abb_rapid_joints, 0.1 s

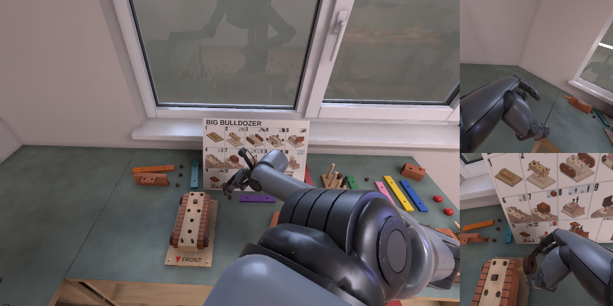R joints -43 38 19 122 47 -51 87, 357 -482 118, 48 57 -67, 29 -82 -50, 23, tips 15 18 123, 26 70 125, 6 45 64, -14 43 57. L joints 24 14 0 69 84 -60 -11, 642 97 135, -12 -88 -46, -97 21 -15, 35, tips 17 -11 123, 27 -81 125, 6 -44 75, -13 -41 67. Torso joints 766. Base. Head -58 42. Camera 95 -71 728, 39 -63 -67, -85 -53 0
T_ROB_R: MoveAbsJ [-43.5,37.8,18.9,122.4,46.6,-50.8,86.9], vmax, fine, tool0;
T_ROB_R: g_MoveTo 23.0;
T_ROB_R: Set_thumb [14.9,17.8,123.1];
T_ROB_R: Set_index [25.6,70.1,125.0];
T_ROB_R: Set_middle [5.6,44.6,64.4];
T_ROB_R: Set_ring [-13.6,43.0,57.3];
T_ROB_L: MoveAbsJ [23.8,13.6,0.1,69.4,83.5,-59.7,-11.3], vmax, fine, tool0;
T_ROB_L: g_MoveTo 34.7;
T_ROB_L: Set_thumb [17.2,-10.9,123.2];
T_ROB_L: Set_index [26.6,-80.6,125.0];
T_ROB_L: Set_middle [5.6,-43.7,74.5];
T_ROB_L: Set_ring [-13.1,-40.6,66.9];
Set_torso [766.1];
Set_base [0.0,0.0,0.0];
Set_head [-57.9,41.9];

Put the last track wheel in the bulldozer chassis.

T_ROB_R: MoveAbsJ [-42.9,33.1,17.5,120.6,48.9,-45.1,87.0], vmax, fine, tool0;
T_ROB_R: g_MoveTo 8.2;
T_ROB_R: Set_thumb [16.1,25.7,122.2];
T_ROB_R: Set_index [24.6,62.1,122.9];
T_ROB_R: Set_middle [5.6,44.6,64.5];
T_ROB_R: Set_ring [-13.6,43.0,57.4];
T_ROB_L: MoveAbsJ [23.8,13.7,0.1,69.5,83.5,-59.7,-11.2], vmax, fine, tool0;
T_ROB_L: g_MoveTo 35.1;
T_ROB_L: Set_thumb [16.8,-10.4,123.2];
T_ROB_L: Set_index [26.2,-80.2,124.9];
T_ROB_L: Set_middle [5.6,-43.3,74.9];
T_ROB_L: Set_ring [-13.2,-40.6,67.0];
